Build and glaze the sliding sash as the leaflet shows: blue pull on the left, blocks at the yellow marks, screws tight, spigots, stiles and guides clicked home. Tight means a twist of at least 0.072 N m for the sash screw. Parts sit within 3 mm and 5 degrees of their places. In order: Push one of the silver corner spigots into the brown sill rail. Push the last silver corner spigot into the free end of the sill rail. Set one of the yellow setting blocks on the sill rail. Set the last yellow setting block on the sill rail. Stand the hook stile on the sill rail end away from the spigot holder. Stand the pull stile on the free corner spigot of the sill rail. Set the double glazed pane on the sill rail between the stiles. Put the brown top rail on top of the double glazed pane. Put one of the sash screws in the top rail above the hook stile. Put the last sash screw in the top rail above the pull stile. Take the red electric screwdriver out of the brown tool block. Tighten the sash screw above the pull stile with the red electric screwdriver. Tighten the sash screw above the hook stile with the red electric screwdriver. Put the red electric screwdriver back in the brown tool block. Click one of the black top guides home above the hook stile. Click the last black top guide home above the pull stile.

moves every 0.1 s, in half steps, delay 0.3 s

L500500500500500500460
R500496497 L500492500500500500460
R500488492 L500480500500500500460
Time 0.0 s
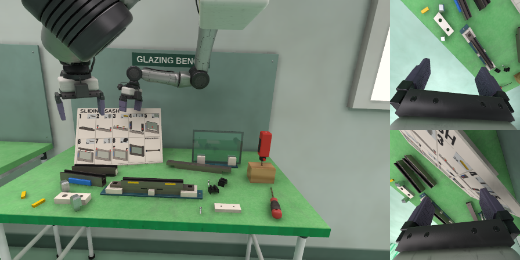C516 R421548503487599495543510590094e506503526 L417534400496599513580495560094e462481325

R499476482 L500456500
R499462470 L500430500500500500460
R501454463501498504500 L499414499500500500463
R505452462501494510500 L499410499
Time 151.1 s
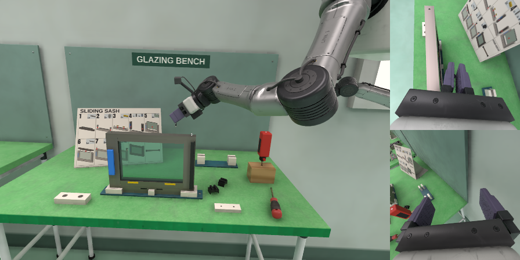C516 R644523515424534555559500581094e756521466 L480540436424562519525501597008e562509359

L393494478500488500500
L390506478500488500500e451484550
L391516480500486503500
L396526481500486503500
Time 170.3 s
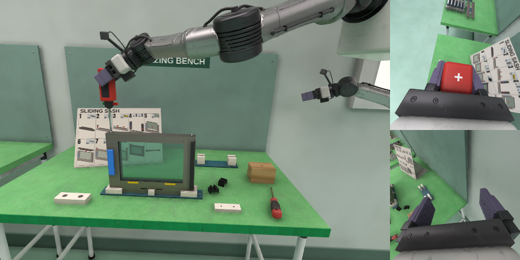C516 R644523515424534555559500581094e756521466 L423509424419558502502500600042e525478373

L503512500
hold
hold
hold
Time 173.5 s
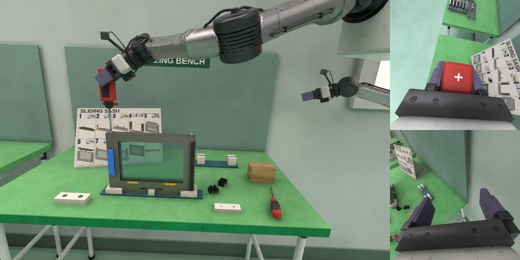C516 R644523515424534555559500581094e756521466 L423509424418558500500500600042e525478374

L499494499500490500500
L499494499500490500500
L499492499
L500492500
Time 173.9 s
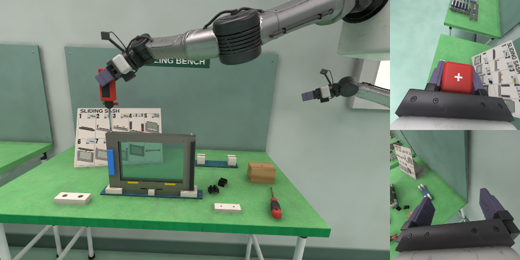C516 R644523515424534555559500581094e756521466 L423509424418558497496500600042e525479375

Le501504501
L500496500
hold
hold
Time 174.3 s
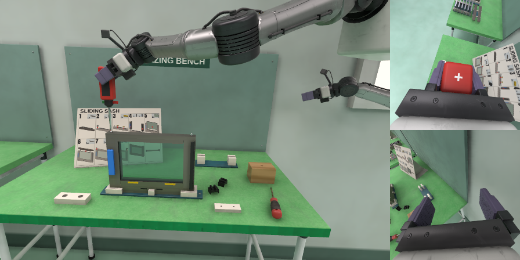C516 R644523515424534555559500581094e756521466 L423507424419558494492500600042e524479376

L500494500
L504488501
L520480500
L540478498
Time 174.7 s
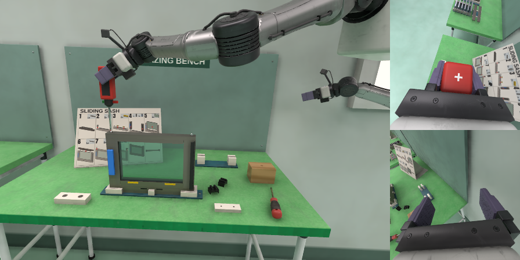C516 R644523515424534555559500581094e756521466 L423507424419558494492500600042e525480376

L569482497500502500500
L592490497500504500500e535508438
L606496497500506500500e545524440
L610498496e550534446
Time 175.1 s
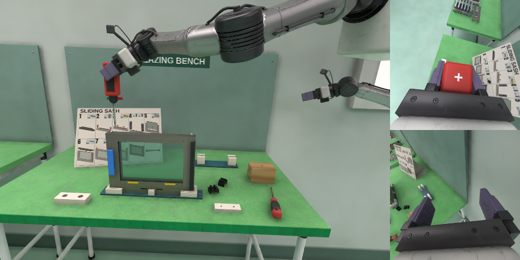C516 R644523515424534555559500581094e756521466 L429503424419558494492500600042e525478372

L610496496500504500500e552534453
L610496496499504499500e552532458
L610498496499504499500
L612500498500504500500
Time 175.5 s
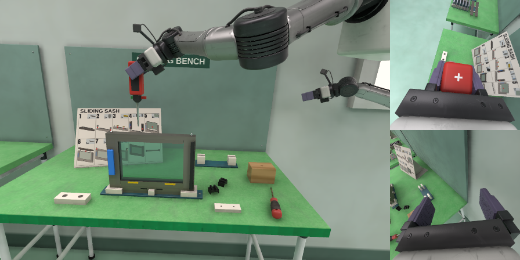C516 R644523515424534555559500581094e756521467 L450502424418558497496500600042e534481360

L612500498500504500500
L609500498500504500500
L600502497
L588504496500502500500
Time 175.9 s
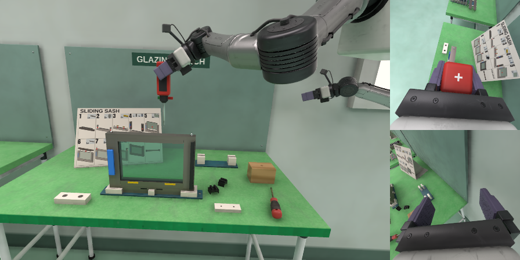C516 R644523515424534555559500581094e756521466 L473502423418558499499500600042e545488352

L559506498
L535508499501502499500
hold
L506504500
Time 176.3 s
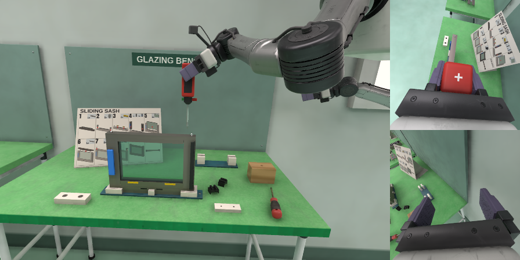C516 R644523515424534555559500581094e756521466 L493502423418558501502500600042e554491346

L500502500
hold
hold
hold
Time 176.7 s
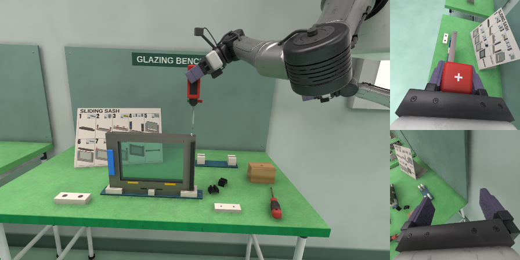C516 R644523515424534555559500581094e756521466 L496504423419558502502500600042e556492345

L500500500499500501500
L500504500
L499506499
L499510499
L500514500
L501520501e510512502
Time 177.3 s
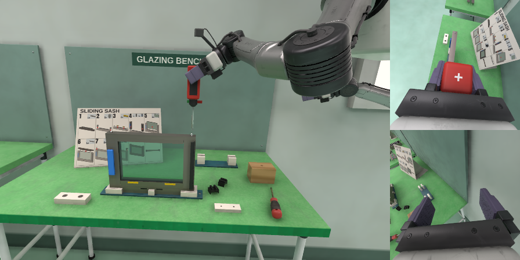C516 R644523515424534555559500581094e756521466 L496504423418558502502500600042e556492345

L500518500500502500500
L500514500
L501514499
hold
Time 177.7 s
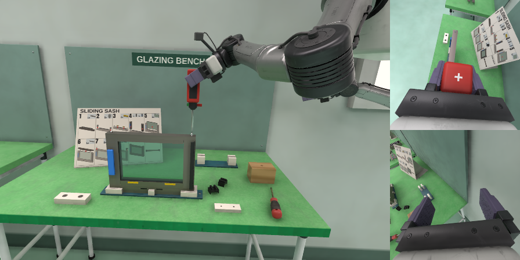C516 R644523515424534555559500581094e756521466 L496507423418558502502500600042e557493345

hold
hold
hold
hold
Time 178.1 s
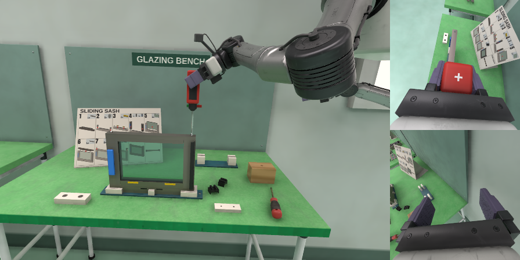C516 R644523515424534555559500581094e756521466 L496508423418557502503500600042e558494345

hold
hold
hold
hold
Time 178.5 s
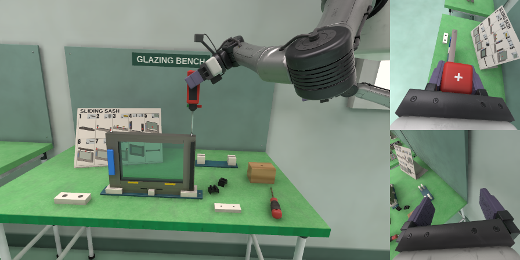C516 R644523515424534555559500581094e756521466 L496508423418557502503500600042e558494345

hold
hold
hold
L500512497
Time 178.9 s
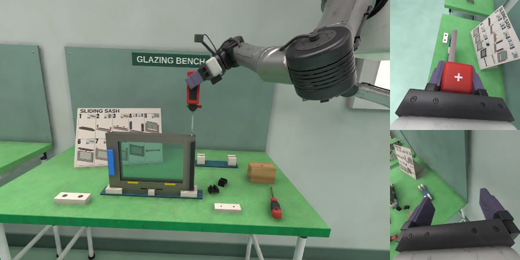C516 R644523515424534555559500581094e756521466 L496508423418557502503500600042e558494345

hold
hold
hold
hold
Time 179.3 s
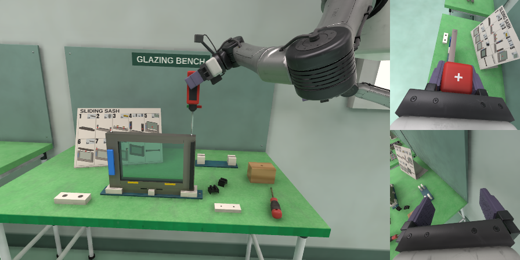C516 R644523515424534555559500581094e756521466 L496508423418557502503500600042e558494345

hold
hold
hold
L500510500
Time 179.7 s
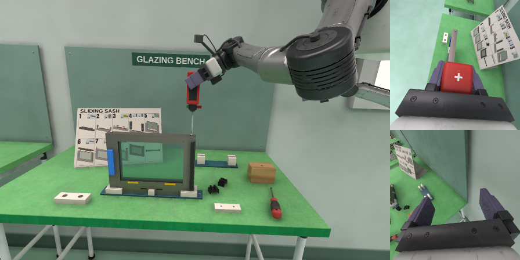C516 R644523515424534555559500581094e756521466 L496508423418558502503500600042e558494345

hold
hold
L501510499
hold
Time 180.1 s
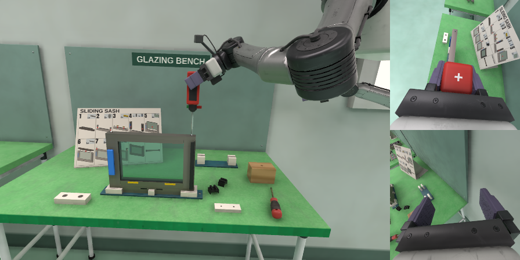C516 R644523515424534555559500581094e756521466 L495509423418558502503500600042e558494345

hold
hold
hold
hold
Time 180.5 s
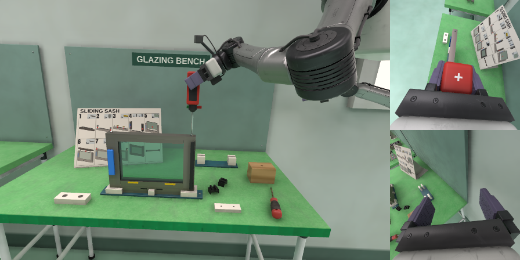C516 R644523515424534555559500581094e756521466 L496509423418558502503500600042e558494345

hold
hold
L500510500499502499500
hold
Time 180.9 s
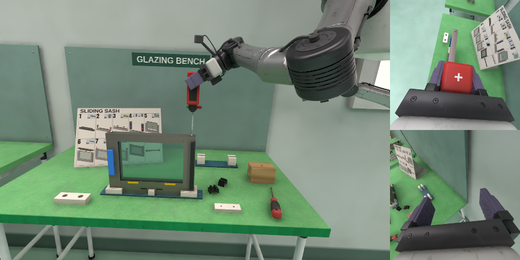C516 R644523515424534555559500581094e756521466 L496509423418557502502500600042e558494345

hold
hold
hold
hold
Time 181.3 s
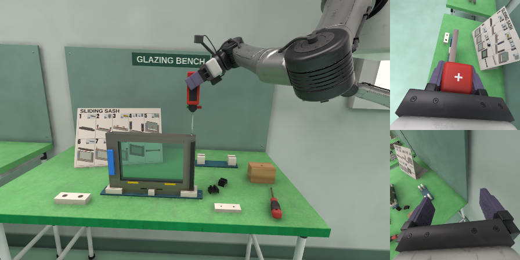C516 R644523515424534555559500581094e756521466 L495509423418558500501500600042e558494346

L501512499
hold
hold
L501512501
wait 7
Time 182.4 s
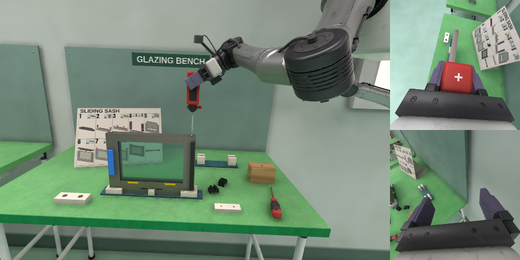C516 R644523515424534555559500581094e756521466 L495509423418558500500500600042e558494346

L503514500
hold
hold
hold
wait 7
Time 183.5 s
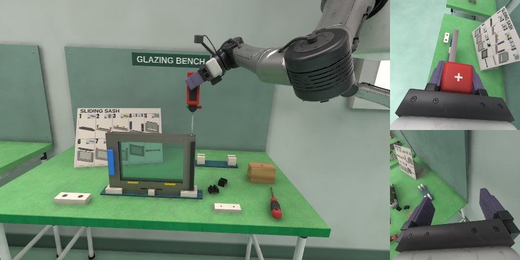C516 R644523515424534555559500581094e756521466 L495509423418558500500500600042e558494346

L500516500
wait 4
L500506500500502500500
L500500500
L500498500
L500496500500500500500
L500496500499498501500
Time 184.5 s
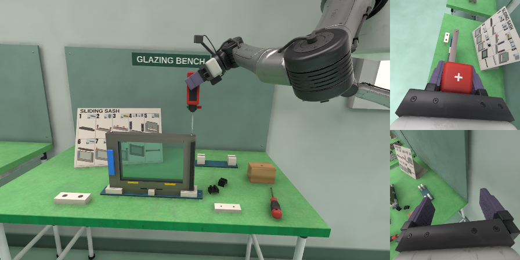C516 R644523515424534555559500581094e756521466 L495509423418558500500500600042e558494346

L500496500499494501500
L499496499500492500500
L499494499500490500500
L500492497
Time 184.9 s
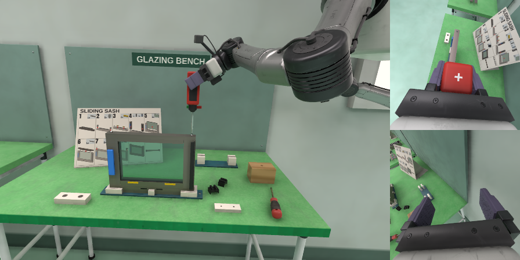C516 R644523515424534555559500581094e756521466 L495509423418558498498500600042e557495346

L500490500
hold
hold
hold
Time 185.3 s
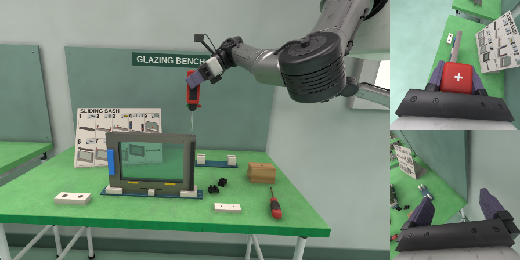C516 R644523515424534555559500581094e756521466 L495508422418558494493500600042e556495348

L501492501
L501486504500502500500
L503482520500508500500
L506484538500516500500
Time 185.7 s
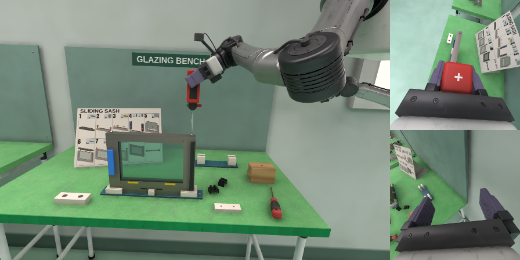C516 R644523515424534555559500581094e756521466 L495507422418558494493500600042e556495348

L512492561500528500500
L517504575500536500500
L521524582500540500500e477498519
L526542581500540500500e486504520
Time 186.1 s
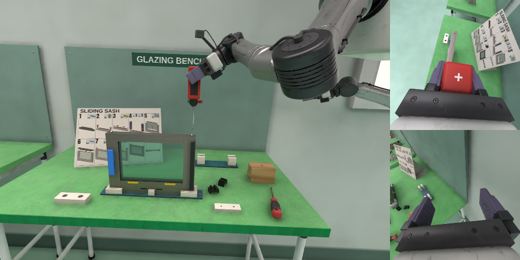C516 R644523515424534555559500581094e756521466 L496504428418558500501500600042e553494349

L530556577500540500500e491506517
L533558571500540500500e493506515
L540552567499542499500e494506511
L546542562500542497500e493502510
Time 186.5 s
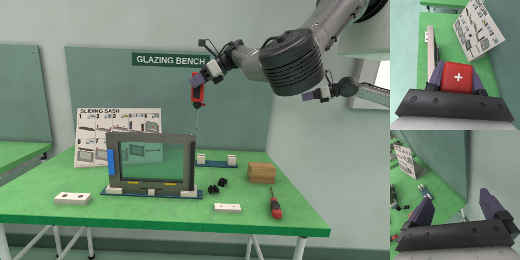C516 R644523515424534555559500581094e756521466 L501512446422557525531501595042e548493354

L554538556501542499500e494498506
L560538548500542500500
L569538539500542500500
L576536532500542500500
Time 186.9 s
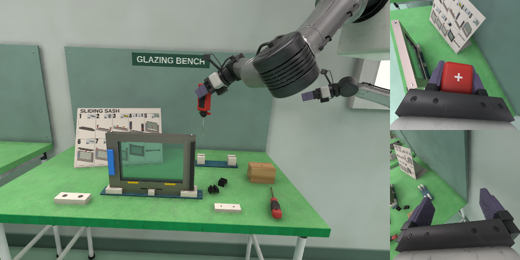C516 R644523515424534555559500581094e756521466 L509520458431558544554501584042e547494356

L583538525500542500500
L590538518499542499500e506500492
L597538509500542497500
L603536503501542499500
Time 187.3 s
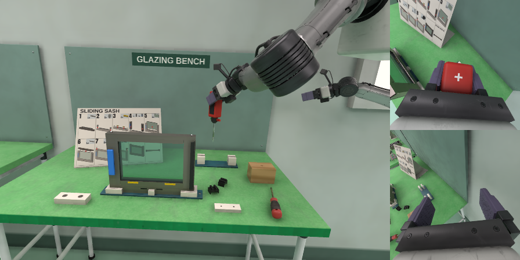C516 R644523515424534555559500581094e756521466 L523528466446558562576501565042e546494356

L608536496500542500500
L615536492500542500500
L618536486499542499500e517504489
L619536482499540499500e519508490
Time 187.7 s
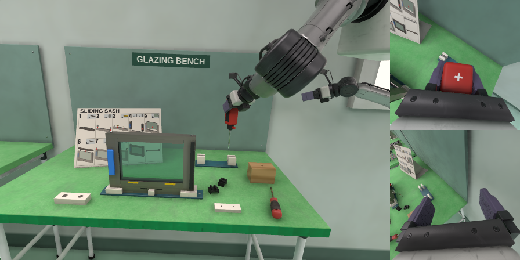C516 R644523515424534555559500581094e756521466 L543536468467558575592501540042e547494354

L612534481499538499500
L601532480501534499500
L572524486501524499500
L544520491500514500500
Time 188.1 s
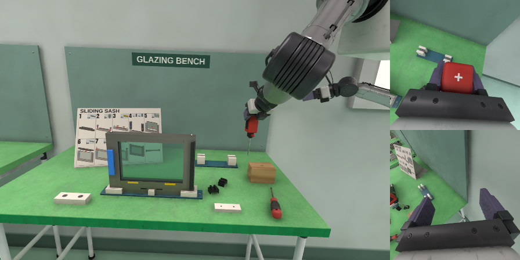C516 R644523515424534555559500581094e756521466 L566543466489558580599501513042e551495352

L518512496
L507506499
L501502499
hold
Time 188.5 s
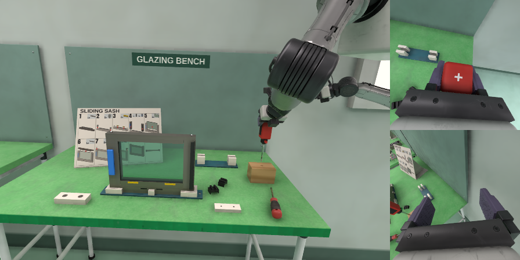C516 R644523515424534555559500581094e756521466 L580548463501558581600501498042e553497352

hold
hold
L500500500501502499500
L500502500
L500506500
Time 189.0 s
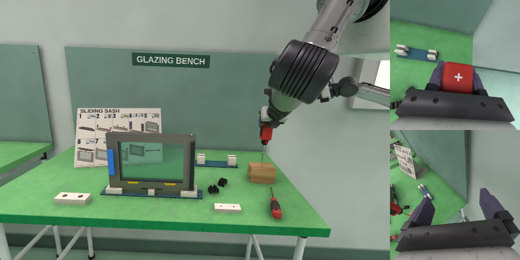C516 R644523515424534555559500581094e756521466 L580549463501558581600501498042e553497352

L500510500
L501518499
L500522500
L500520500
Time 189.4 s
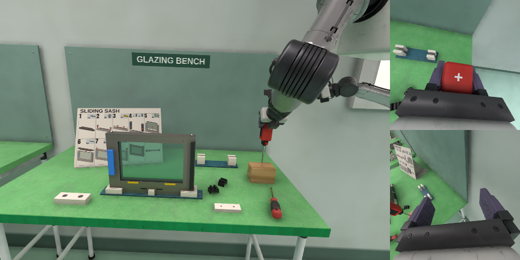C516 R644523515424534555559500581094e756521466 L580550463503558582600500497042e553497352

L500514500
hold
hold
hold
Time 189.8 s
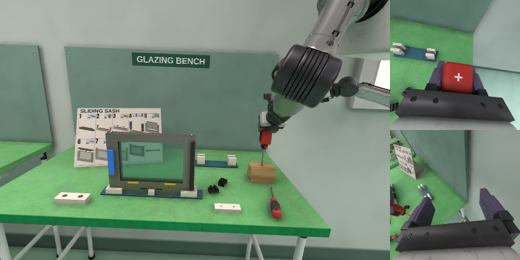C516 R644523515424534555559500581094e756521466 L580554463503558582600500497042e555499352

L500506500
L500516500
L500528500
L500536500
L500542500
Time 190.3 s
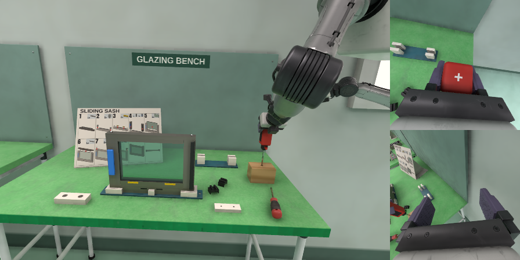C516 R644523515424534555559500581094e756521466 L580555463503558582600500497042e556500352

L500540500
L500532500
L500522500500500500514
L500510500500500500507
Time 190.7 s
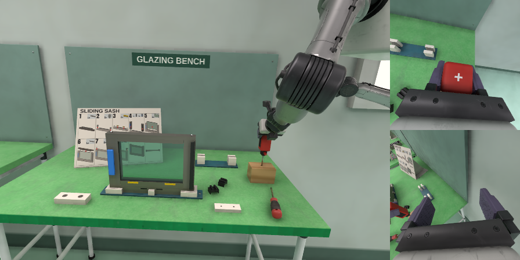C516 R644523515424534555559500581094e756521466 L580564463503558582600500497042e560504354

hold
L499500499
L499500499
L499494496e500496494
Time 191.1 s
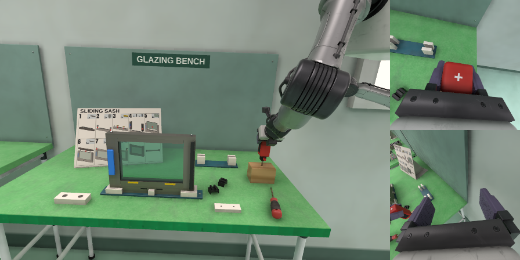C516 R644523515424534555559500581094e756521466 L580568463503557582600500497044e562505354

L500482494e496490490
L500466486e489478483
L499452479e483468477
L499442476e479460473
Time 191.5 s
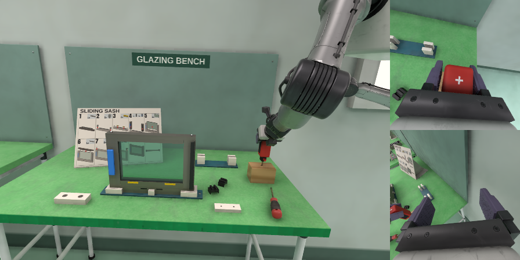C516 R644523515424534555559500581094e756521466 L580567463503557582600500497049e561505354

L499438476e479456473
L499436476e479452476
L495438474500498500506e481452474
L481444477499494499500e485454476
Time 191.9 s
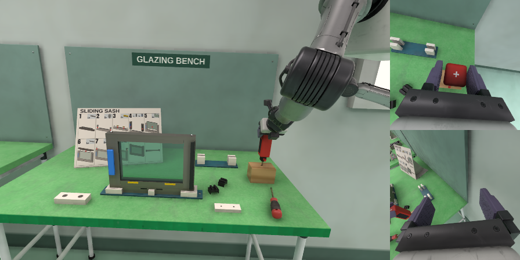C516 R644523515424534555559500581094e756521466 L580558459502558582600500497049e558499349

L464454480499488499500e492458474
L435470482499478499500
L414490483497468500500
L403514486497464500500
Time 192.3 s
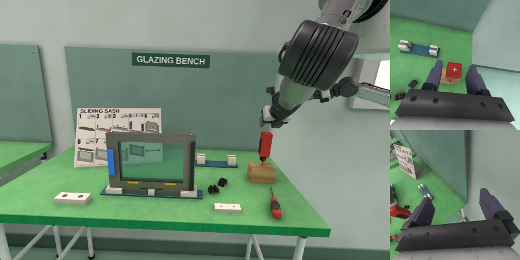C516 R644523515424534555559500581094e756521466 L579545454501558581600500499054e554489344

L404536487499462499500
L415560487499460499500
L429576488497460500500
L442590489496460499500e580580514
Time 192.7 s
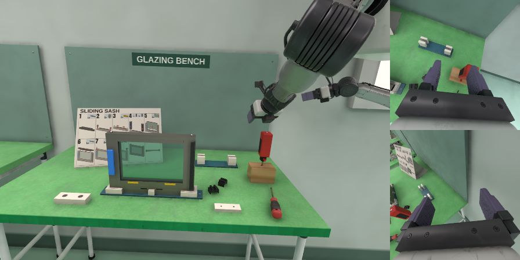C516 R644523515424534555559500581094e756521466 L563543450486560579598499518055e555484340

L452596491496460499500e587586524
L462602492497460500500
L468604492497462500500
L470604492496462499500
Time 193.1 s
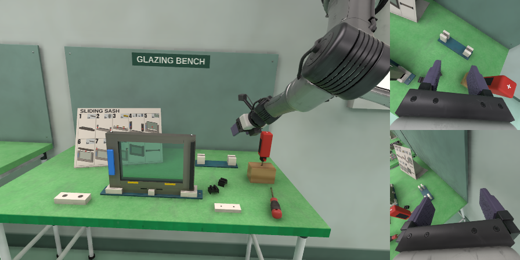C516 R644523515424534555559500581094e756521466 L547557448466561571590499544055e567495340

L475602494496462499500
L480600494499462499500e594572576
L486592494499466499500e586562581
L492570497496474499500
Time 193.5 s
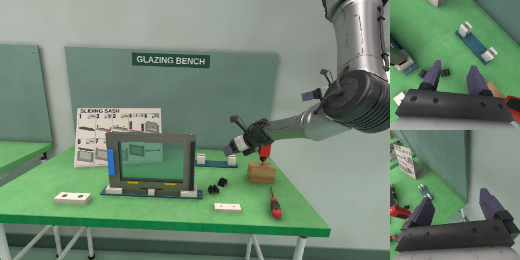C516 R644523515424534555559500581094e756521466 L539578446448563558574499567055e585512349

L493544498497482500500
L496522499
hold
hold
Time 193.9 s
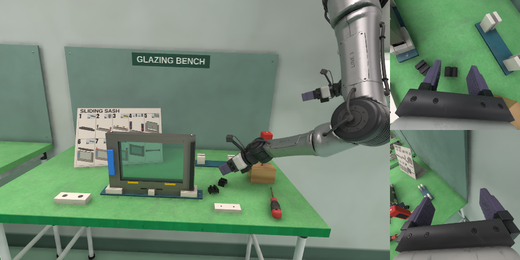C516 R644523515424534555559500581094e756521466 L536596445437564544557500582055e601524364

hold
hold
L499504501
L496512501
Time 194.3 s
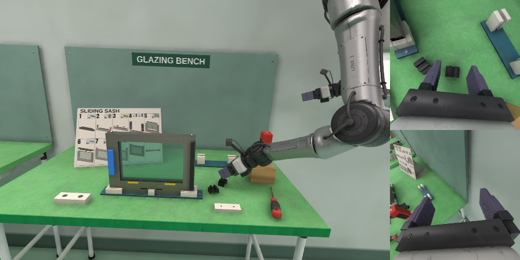C516 R644523515424534555559500581094e756521466 L536599444435564541554500584055e603526367

L493524504500498500500
L490532507
L489536508500498500500
L490536507500498500500
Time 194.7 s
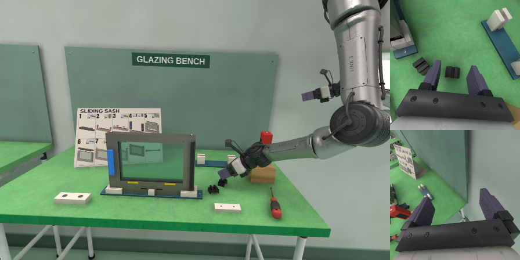C516 R644523515424534555559500581094e756521466 L535600445435564541554500584055e603526368

L493528504
L494518503499498499500
hold
hold
